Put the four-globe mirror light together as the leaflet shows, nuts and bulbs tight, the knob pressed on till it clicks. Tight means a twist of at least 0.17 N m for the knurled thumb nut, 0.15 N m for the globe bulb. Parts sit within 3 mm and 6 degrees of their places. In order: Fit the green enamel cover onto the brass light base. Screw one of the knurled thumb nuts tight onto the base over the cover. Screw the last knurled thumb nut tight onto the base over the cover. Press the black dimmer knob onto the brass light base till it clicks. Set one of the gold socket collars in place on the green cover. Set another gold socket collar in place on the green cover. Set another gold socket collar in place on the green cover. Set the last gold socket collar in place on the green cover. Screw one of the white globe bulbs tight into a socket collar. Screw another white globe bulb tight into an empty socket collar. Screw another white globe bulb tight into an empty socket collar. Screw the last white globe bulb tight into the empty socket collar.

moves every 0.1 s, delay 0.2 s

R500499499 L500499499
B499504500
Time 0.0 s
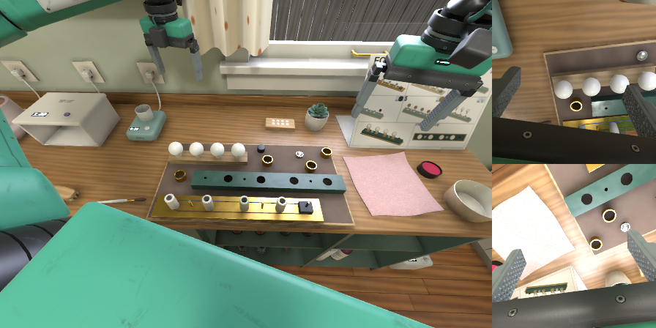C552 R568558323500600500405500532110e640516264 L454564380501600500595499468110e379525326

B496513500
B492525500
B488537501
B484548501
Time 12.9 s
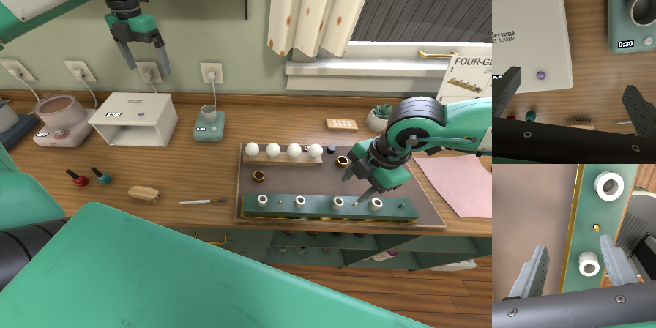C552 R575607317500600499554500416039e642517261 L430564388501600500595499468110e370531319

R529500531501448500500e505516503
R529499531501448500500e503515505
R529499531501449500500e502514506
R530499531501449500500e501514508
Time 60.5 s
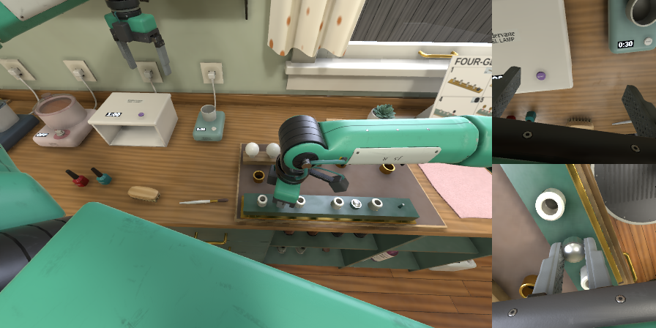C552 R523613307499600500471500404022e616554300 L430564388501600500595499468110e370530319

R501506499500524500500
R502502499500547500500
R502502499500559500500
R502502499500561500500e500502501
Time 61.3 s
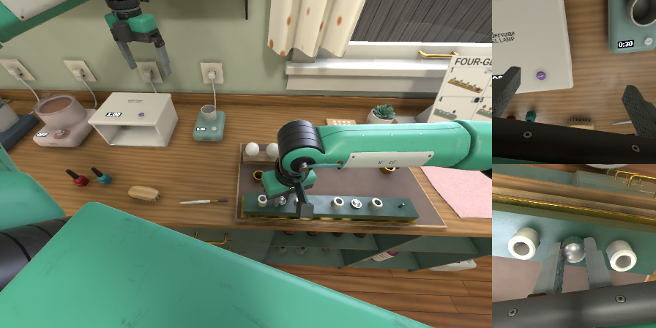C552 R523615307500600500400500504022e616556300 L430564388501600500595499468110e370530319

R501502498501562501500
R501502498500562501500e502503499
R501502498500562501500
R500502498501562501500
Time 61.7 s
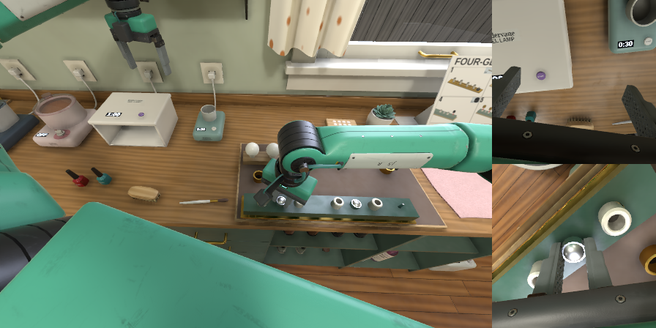C552 R523615307500600500431500573022e616557300 L430564388501600500595499468110e370530319

R500502499501562501500
R500502499501562501500
R500502499501562501500
R500502499501562501500
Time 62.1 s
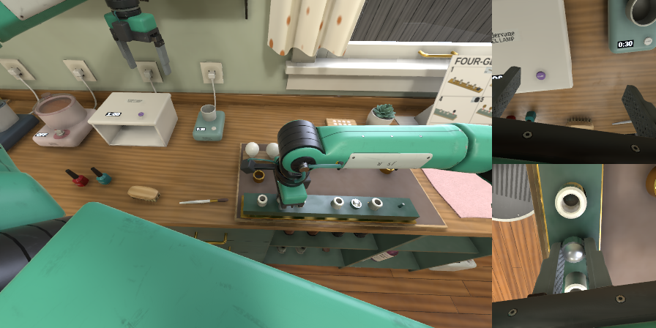C552 R523615307500600500512500599022e616558300 L430564388501600500595499468110e370530319

R500502499501562501500
R500502499501562501500e502504499
R500502499501562501500
R500502500501562501500
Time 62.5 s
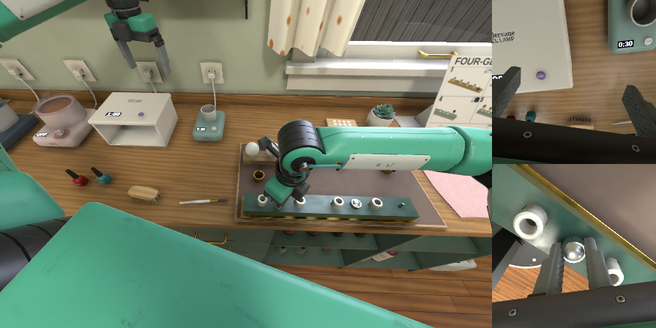C552 R523615307500600500584500554022e616560300 L430564388501600500595499468110e370530319

R501502500501562500500
R501502500501562500500
R501502500501562501500e501504499
R501502500501562501500
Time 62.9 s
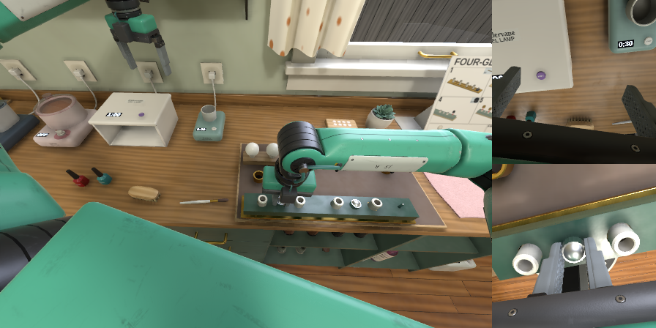C552 R523615307500600500595500469022e616562300 L430564388501600500595499468110e370530319

R501502500501562500500
R501502500501558500500
R501502499501538500500
hold
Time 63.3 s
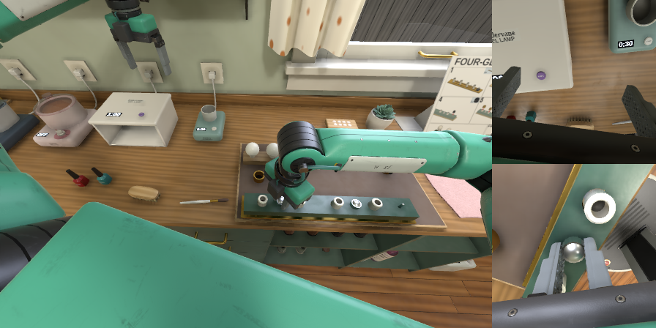C552 R523615307500600500539500408022e616564300 L430564388501600500595499468110e370530319

R502502499500503500500
hold
hold
R502502499500500500511
hold
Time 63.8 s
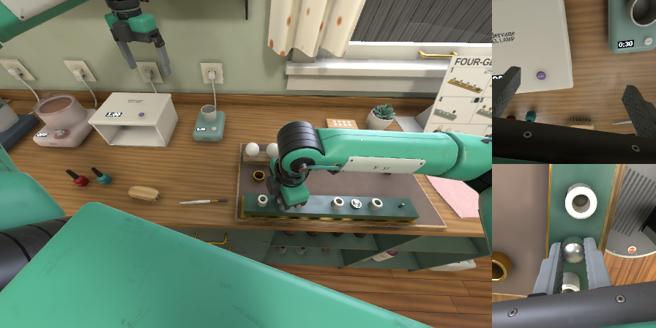C552 R523615307500600500526500404022e616564300 L430564388501600500595499468110e370530319

hold
hold
R500499499501496500500
R500499499501476500500
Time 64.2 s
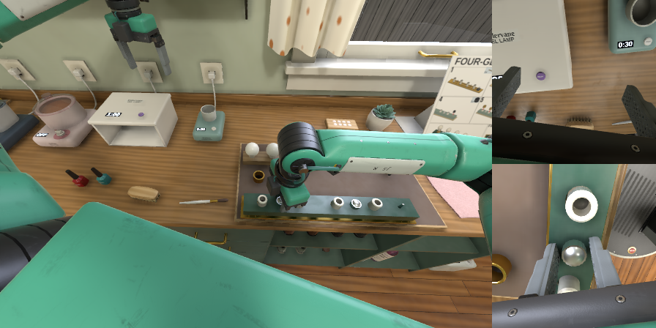C552 R523616307500600500526500404033e616565300 L430564388501600500595499468110e370530319

R500499499500453500500
R501499498499441499500
R501499498500438499500e502494500
R501499499500438500500
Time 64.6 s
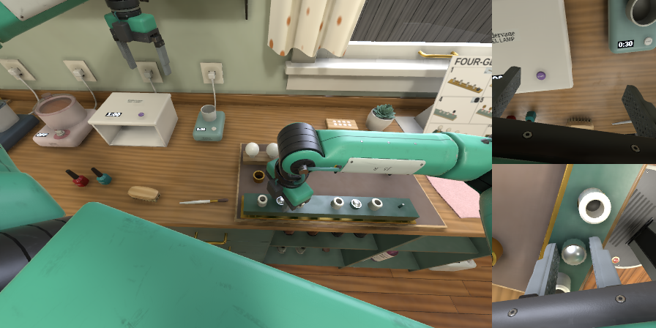C552 R523616307500600500565500424033e616564300 L430564388501600500595499468110e370530319

R501499499500438500500
R501499499500438500500
R501499499500438500500
R500499499500439499500
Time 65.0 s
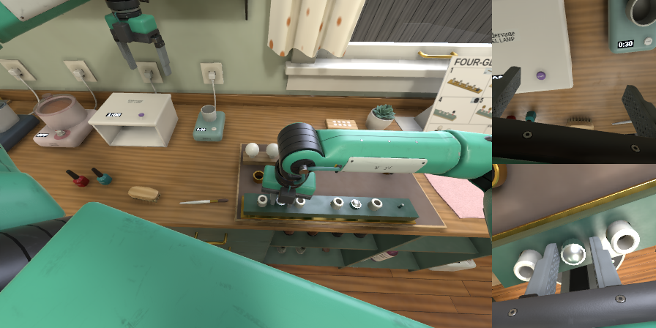C552 R523616307500600500600500503033e616562300 L430564388501600500595499468110e370531319

R500500499500439499500e500494501
R500499499500438500500
R501499499500438500500
R501499499500438500500
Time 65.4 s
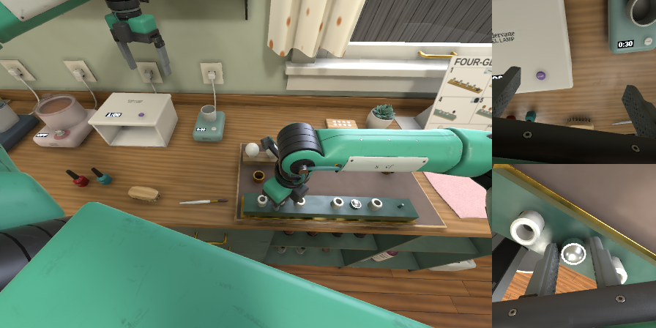C552 R523616307500600500561499579033e616559300 L430564388501600500595499468110e370530319

R501500499500438499500
R500499499500438499500
R500499499500438499500e498494501
R500499499499438499500
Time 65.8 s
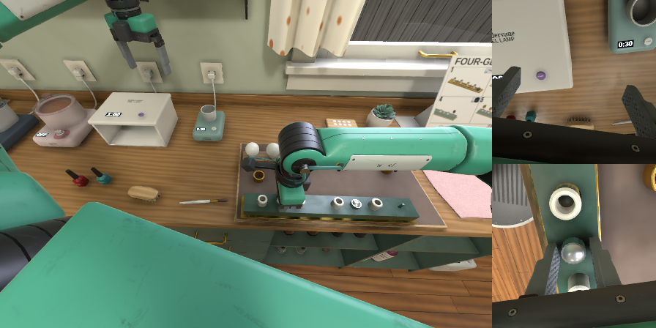C552 R523615307500600501465499594033e616558300 L430564388501600500595499468110e370530319

R501499499499438500500
R501499499499439500500
R501499499500441500500
R500499499500453500500
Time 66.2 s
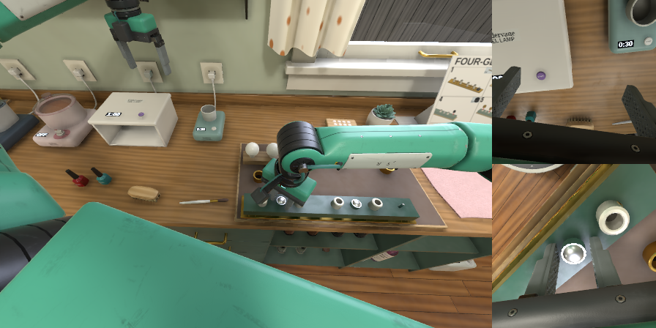C552 R523615307500600500409500542033e617557300 L430564388501600500595499468110e370530319

R500500498500468500467
R500500498500484500500
hold
hold
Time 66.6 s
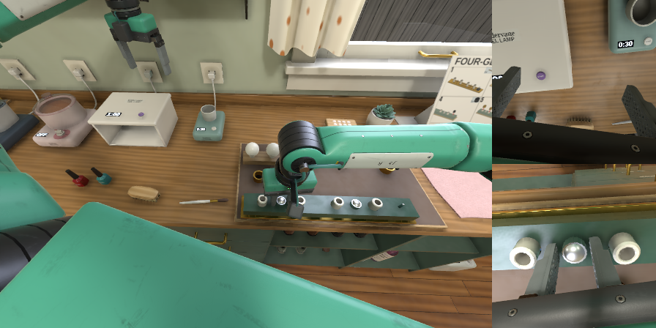C552 R523615307500600500401500484024e616557300 L430564388501600500595499468110e370530319

R501499499500504500500
R501499499500523500500
R501499499501545500500e501499500
R501499499501556500500
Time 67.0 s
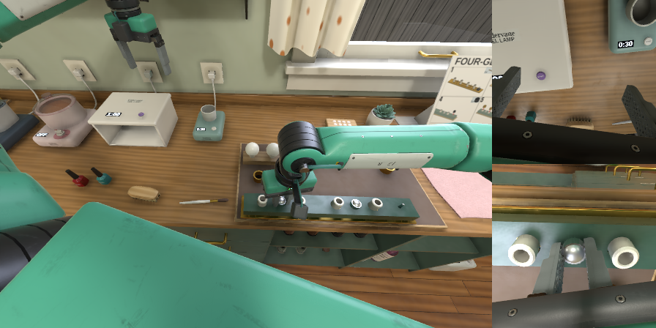C552 R523615307500600500400500495022e616557300 L430564388501600500595499468110e370530319

R501499499500558500500
R501499499500559501500
R501500499501559501500
R501500499501558500500
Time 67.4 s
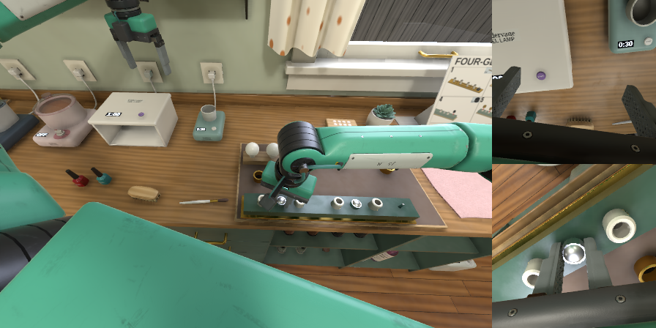C552 R523615307500600500421500562022e616558300 L430564388501600500595499468110e370530319

R501500499501558500500e501502500
R501500499501559501500
R501500499501559501500
R501500499501558500500
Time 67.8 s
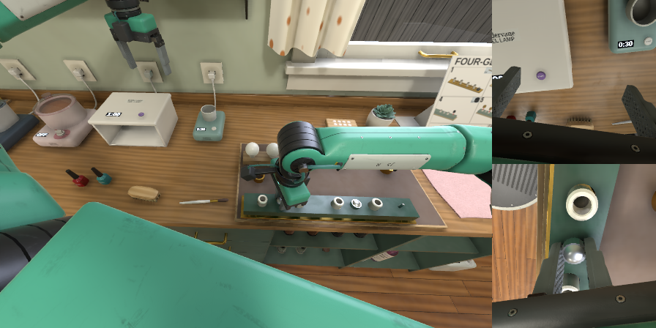C552 R523616307500600500504500600022e616559300 L430564388501600500595499468110e370530319

R501500499501558500500
R501500499501559500500e500502500
R501500499501559500500
R501500499501558500500
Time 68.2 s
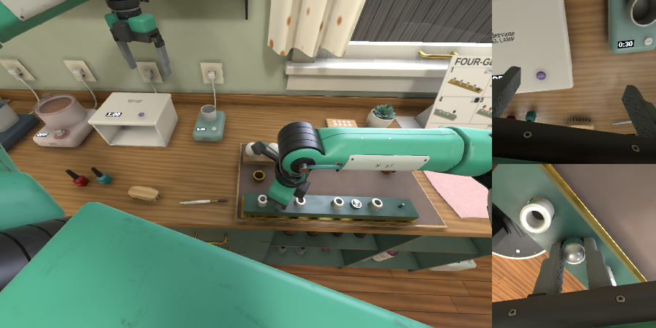C552 R523616307500600500570500571022e616561300 L430564388501600500595499468110e370530319

R501500499501558500500
R501500499501558500500
R501500499501558500500e500502500
R501500499501559500500
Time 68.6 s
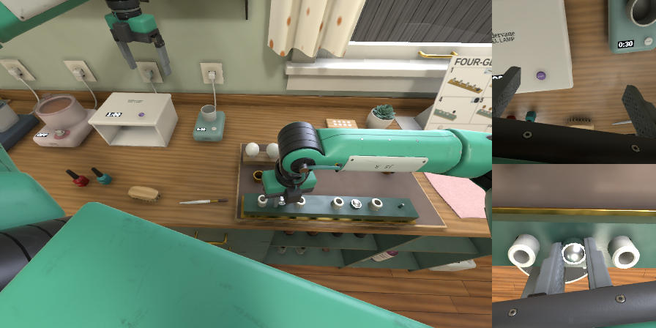C552 R523616307500600499600500495022e617562300 L430564388501600500595499468110e370530319

R501500499501559500500
R501500499501558500500
R501500499501554500500
R501500499501535500500
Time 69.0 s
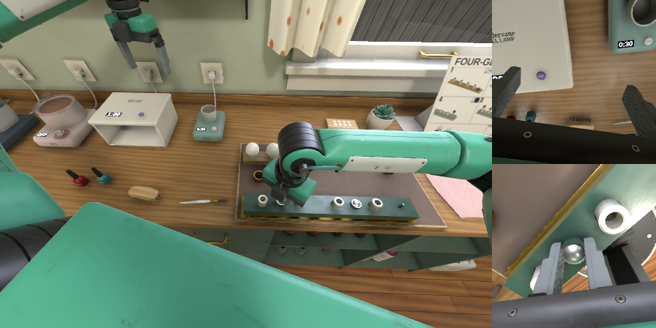C552 R523616307500600500563500422022e616564300 L430564388501600500595499468110e370530319

R501500499501514500500
hold
hold
R501500499501500500511
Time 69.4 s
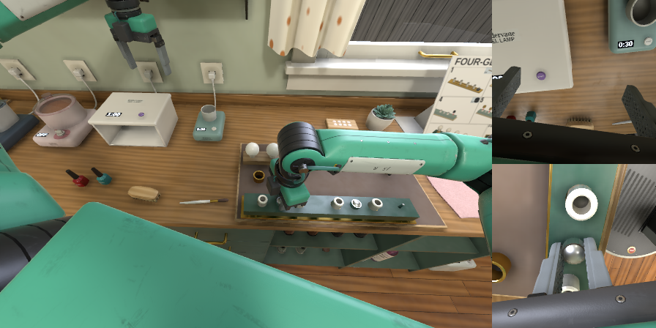C552 R523616307500600500526500403022e616565300 L430564388501600500595499468110e370530319

hold
hold
hold
R500499499500496500500
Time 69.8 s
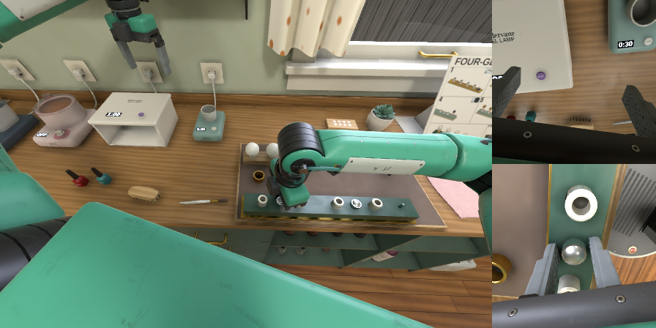C552 R523616307500600500526500403033e616565300 L430564388501600500595499468110e370530319

R500499499500475500500
R501499499500453500500
R501499498500441499500e502494500
R501499498500438499500
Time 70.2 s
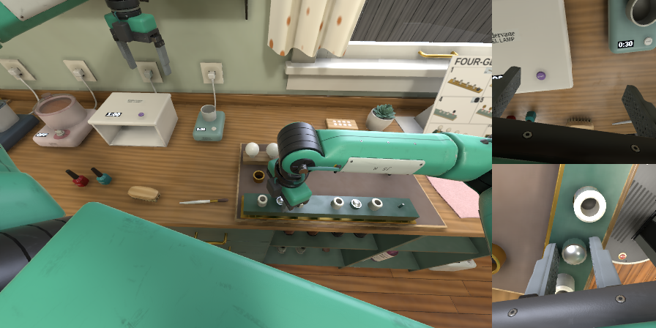C552 R523616307500600500557500418033e616564300 L430564388501600500595499468110e370530319

R500499499500438500500
R500500499500438500500
R501499499500438500500
R501499499500438499500
